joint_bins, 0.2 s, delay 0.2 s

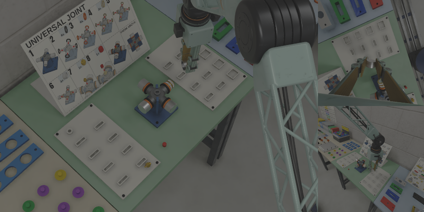R joints 34 55 77 -1 47 -93, 817 -526 111, 1 -2 -100, -86 50 -2, 36. Torso joints 166. Base. Camera 293 255 1359, 33 -40 -86, -74 -68 3

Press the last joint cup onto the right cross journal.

125 126 136 129 122 98 39 128 128 128 128
